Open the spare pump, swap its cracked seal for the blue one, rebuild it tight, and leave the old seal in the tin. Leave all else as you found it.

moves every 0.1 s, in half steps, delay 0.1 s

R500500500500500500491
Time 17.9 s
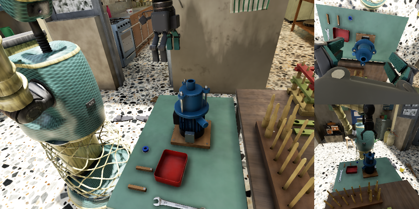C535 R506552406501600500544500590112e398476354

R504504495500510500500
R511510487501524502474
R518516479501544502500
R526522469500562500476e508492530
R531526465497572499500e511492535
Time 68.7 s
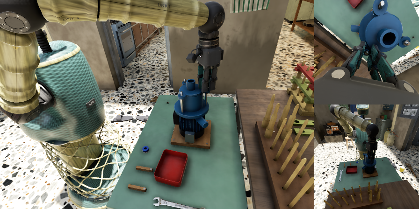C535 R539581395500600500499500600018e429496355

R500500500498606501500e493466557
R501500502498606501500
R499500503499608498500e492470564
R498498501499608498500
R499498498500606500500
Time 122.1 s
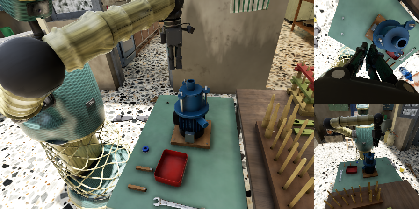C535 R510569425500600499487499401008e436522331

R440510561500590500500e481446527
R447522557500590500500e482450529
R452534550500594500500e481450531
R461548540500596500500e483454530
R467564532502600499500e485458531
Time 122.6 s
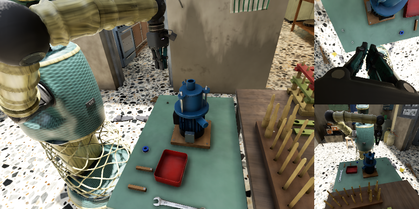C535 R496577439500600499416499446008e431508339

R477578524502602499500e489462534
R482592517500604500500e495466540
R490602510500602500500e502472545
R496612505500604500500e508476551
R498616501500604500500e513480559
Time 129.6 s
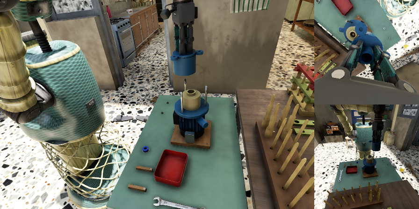C535 R521550423500600500475500597031e419485360

R477536614e521492557
R482568590e525504545
R486592565e529512532
R489612538e535520517
R493622520e537528509
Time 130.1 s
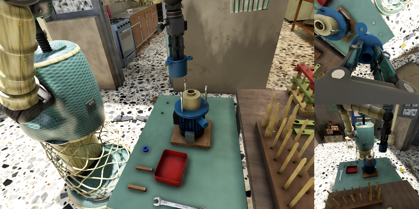C535 R516572445500600500475500597031e426486371

R497626504e539532504
R499624498e541534504
R498624497e544538505
R496624497e544540510
R498608497e541538512
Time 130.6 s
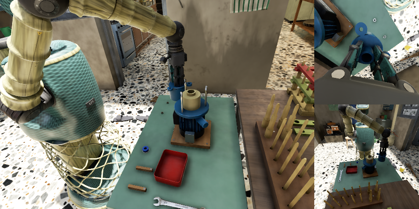C535 R516607446500600500475500597031e438496373

R498586497e534532511
R498560497e524524507
R498536497e516516505
R499514498
R497502499
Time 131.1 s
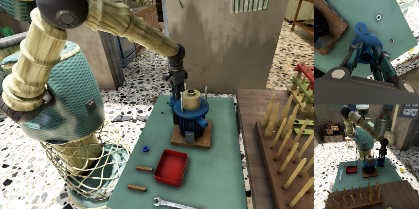C535 R516623446500600500475500597031e444502374

hold
hold
R500494500
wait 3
R500500500500500500521
hold
hold
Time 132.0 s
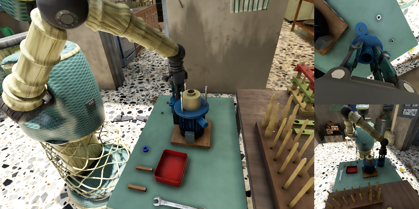C535 R516623446500600500475500597043e444502375

hold
hold
hold
R498474501
R498444501
R499406498e466466489
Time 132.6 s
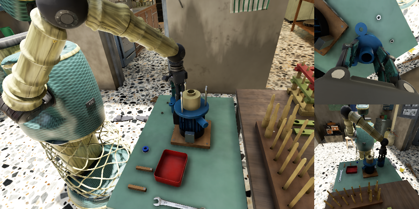C535 R516619446500600500475500597052e441499374

R501382497e459462484
R502372495e456462483
R504372486e456466483
R507378468e459472475
R512390443e462480464
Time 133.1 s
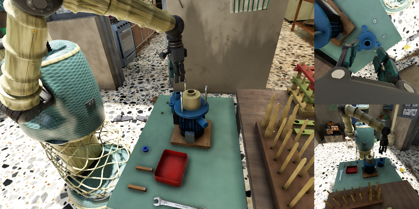C535 R517587444500600500475500597052e429489369

R517418415e467490450
R522446392e473502439
R526476378e479512434
R525494373e483518434
R522502384e486520442
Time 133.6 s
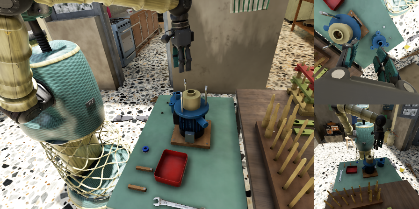C535 R522571417500600500475500597052e422490352

R517508403e490520453
R513522438e499518469
R507532468e505512484
R502524492e504506495
Re503500501
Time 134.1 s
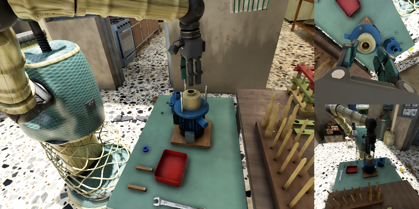C535 R525576398500600500475500597052e421494344

hold
hold
R500516500
R500532500
R500542500
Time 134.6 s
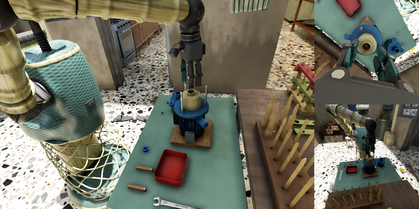C535 R525578398500600500475500597052e422495344

R500538500
R500530500e509512495
R500524500e506510494
R498516501e505506497
R498508501e502502499
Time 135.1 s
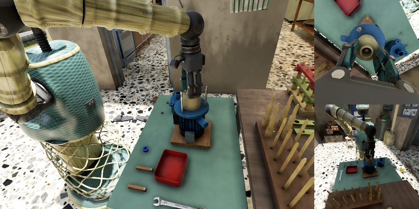C535 R526587398500600500475500597052e424497343

Re502502499
hold
hold
R500500500500500500476
hold
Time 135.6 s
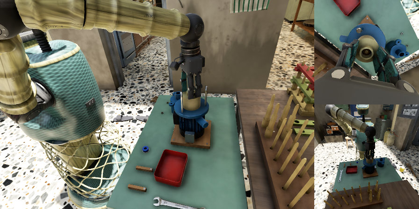C535 R525588398500600500475500597052e424497343

hold
hold
hold
R501500502500500500493
R501500502500500500504
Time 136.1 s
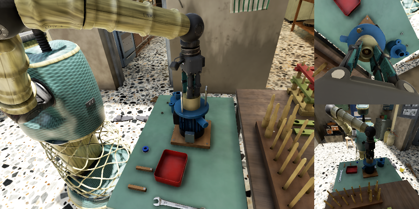C535 R525588398500600500475500597032e424497343

hold
hold
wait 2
R498476501
R500450500
R498430501e483482507
